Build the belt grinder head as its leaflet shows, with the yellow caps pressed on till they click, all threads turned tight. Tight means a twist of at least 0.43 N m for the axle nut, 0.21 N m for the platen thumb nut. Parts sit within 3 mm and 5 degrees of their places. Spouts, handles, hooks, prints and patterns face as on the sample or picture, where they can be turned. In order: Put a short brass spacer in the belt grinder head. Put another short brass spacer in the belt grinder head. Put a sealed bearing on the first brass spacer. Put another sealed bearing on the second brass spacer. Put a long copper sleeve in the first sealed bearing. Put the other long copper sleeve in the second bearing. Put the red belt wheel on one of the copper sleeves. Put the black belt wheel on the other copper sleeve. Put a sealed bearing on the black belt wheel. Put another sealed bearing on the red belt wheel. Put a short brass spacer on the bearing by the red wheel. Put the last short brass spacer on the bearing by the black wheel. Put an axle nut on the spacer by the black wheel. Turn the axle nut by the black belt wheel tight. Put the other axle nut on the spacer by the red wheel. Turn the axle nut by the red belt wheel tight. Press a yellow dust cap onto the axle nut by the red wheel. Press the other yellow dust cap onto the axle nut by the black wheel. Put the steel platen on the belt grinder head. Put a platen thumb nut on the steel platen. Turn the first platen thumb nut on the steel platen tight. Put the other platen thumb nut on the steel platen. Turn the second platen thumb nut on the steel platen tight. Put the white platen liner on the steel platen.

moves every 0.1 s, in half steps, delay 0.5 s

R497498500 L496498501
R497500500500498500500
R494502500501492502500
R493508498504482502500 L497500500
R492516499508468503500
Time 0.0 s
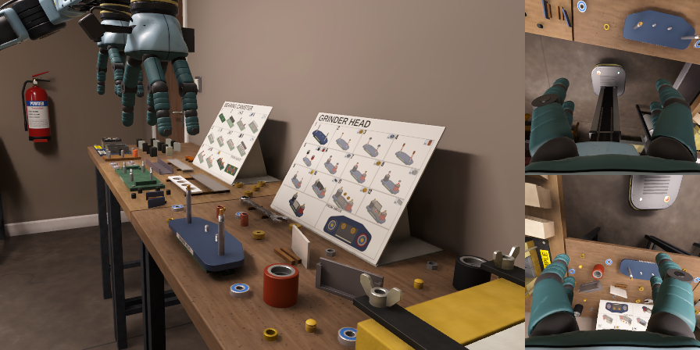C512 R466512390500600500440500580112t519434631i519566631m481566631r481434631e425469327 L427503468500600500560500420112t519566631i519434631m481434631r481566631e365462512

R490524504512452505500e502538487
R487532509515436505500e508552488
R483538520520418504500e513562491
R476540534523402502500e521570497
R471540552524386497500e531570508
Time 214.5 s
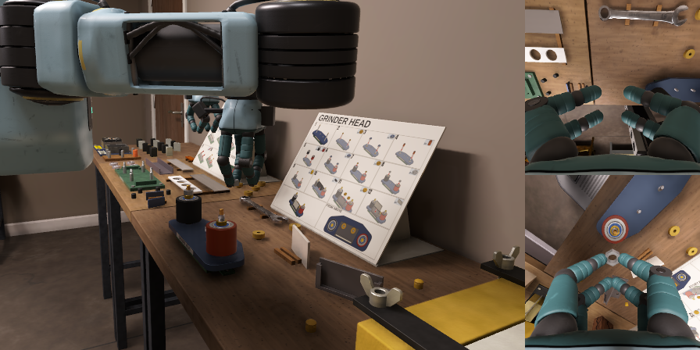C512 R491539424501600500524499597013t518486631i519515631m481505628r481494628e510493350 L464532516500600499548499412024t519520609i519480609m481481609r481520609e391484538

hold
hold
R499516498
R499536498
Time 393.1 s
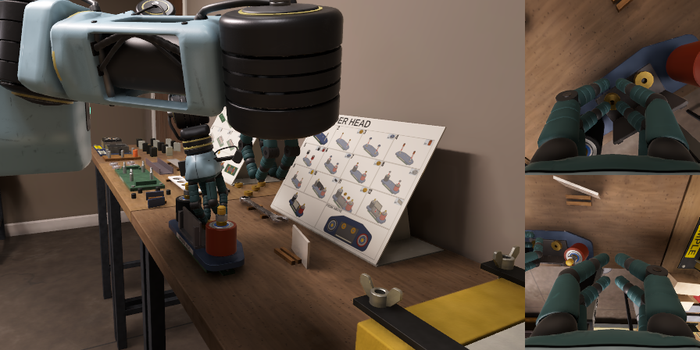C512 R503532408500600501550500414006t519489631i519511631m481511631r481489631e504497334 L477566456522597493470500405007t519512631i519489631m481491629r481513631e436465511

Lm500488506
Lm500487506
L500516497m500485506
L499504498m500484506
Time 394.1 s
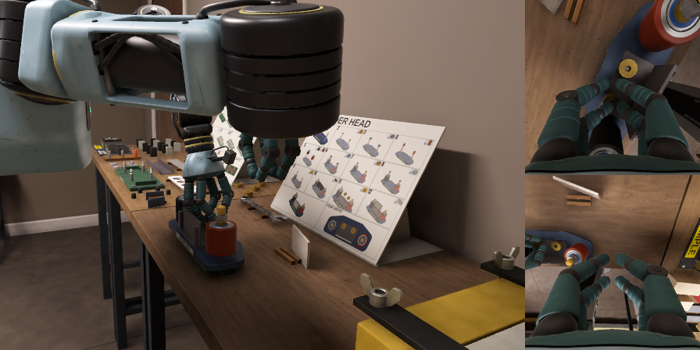C512 R504532408500600501550500414006t519489631i519511631m481511631r481489631e504497334 L477566454519597483437499422007t519512631i519489631m481494629r481512632e433468516

L501500513501394507500m500511496e522498473
L498510510501424504500
L497518505
L497522503500484500500
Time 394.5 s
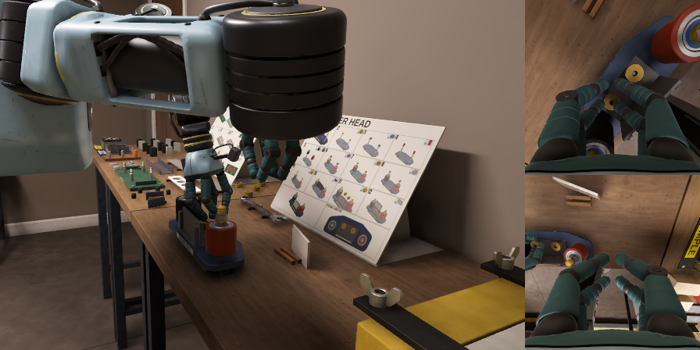C512 R504532408500600501550500414006t519489631i519511631m481511631r481489631e504496334 L478565455523597492468499405007t519512631i519489631m481477636r481509630e435467513

L497522500500500500500m500502499
L496522495499526498500m500502500
L496522493499556496500m500503500r500501501
L495520491499578493500
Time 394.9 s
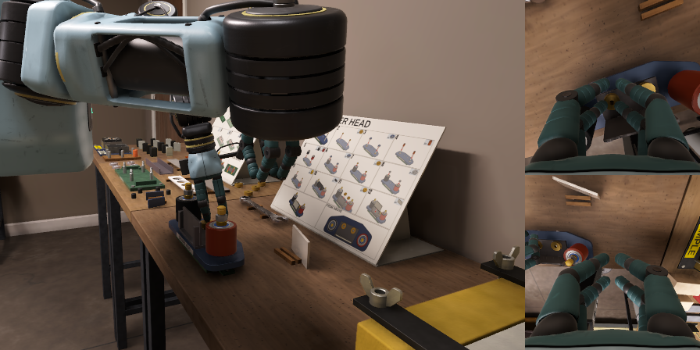C512 R504532407500600501550500414006t519489631i519511631m481511631r481489631e504496334 L478566457520598504521500402007t519512631i519489631m481487632r481511631e438467510

L496520490498588491500m500504501r500502502e491504514
L496520490498590491500
L496520490495588491500m500504501r500503502
L498520491496566493500m500504501
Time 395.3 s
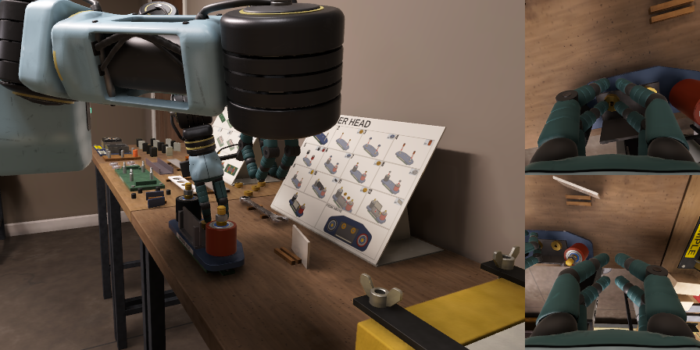C512 R504532407500600501550500414006t519489631i519511631m481511631r481489631e504496334 L478566457520598504518500402007t519512631i519489631m481486630r481510630e438467510

Lm500506500r500504503
Lm500507500r500504504
Lr500504504
Lm500507499r500505504
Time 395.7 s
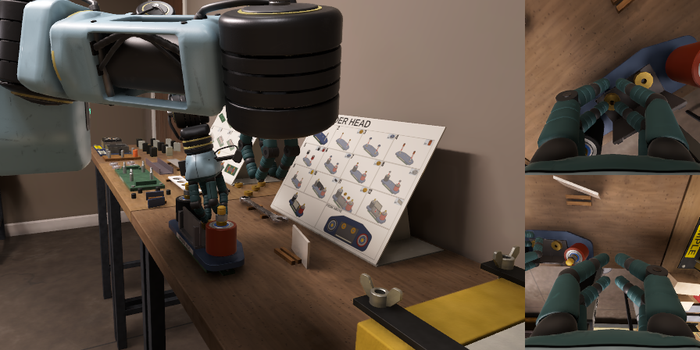C512 R504532408500600501550500414006t519489631i519511631m481511631r481489631e504497334 L478566456522597493472500404007t519512631i519489631m481487631r481510630e436466512

Lm500508499r500505504
L496514501m500508498
L496500501m500509498r500506504
L498494504500478500500m500509497
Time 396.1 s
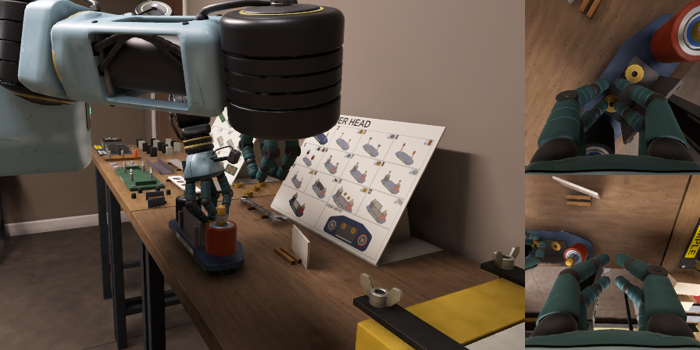C512 R504532407500600501550500414006t519489631i519511631m481511631r481489631e504497334 L478566454522597488452500412007t519512631i519489631m481486632r481510630e435466513

L499494508500434503500e510490484
L501496513502392506500m500509496r500506503
L499498514501368507500m500506497
L498498515501358510500m500497500r500500499e525500471
L494500518498354510500m500494501r500497497e522504473
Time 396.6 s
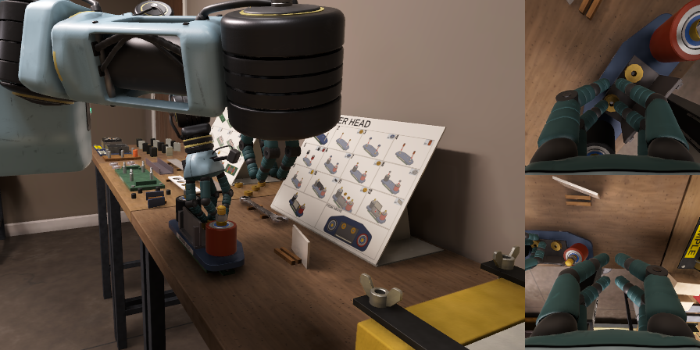C512 R504532407500600501550501414006t519489631i519511631m481511631r481489631e504497334 L478566455522597488452500412007t519512631i519489631m481487633r481510631e434466514

L492502518495352510500r500496497e519506479
L486502517494352508500e514508485
L485506513495378507500
L488514508497422503500
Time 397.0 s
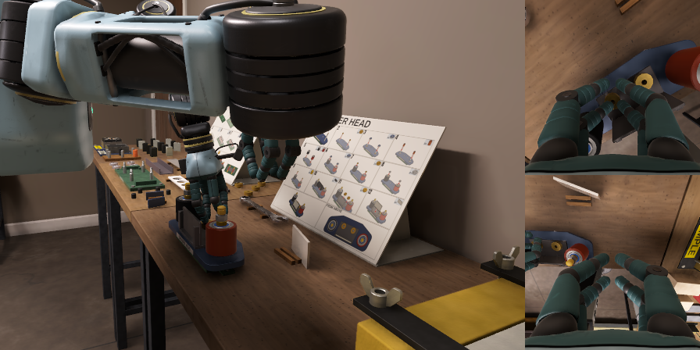C512 R504532407500600501550500414006t519489631i519511631m481511631r481489631e504496334 L478565457521598501507499400007t519512631i519489631m481495630r481516634e438465509

L496518501500486500500
L505514496503550497500
L508514491506600495500
L508516488506632492500e498502501
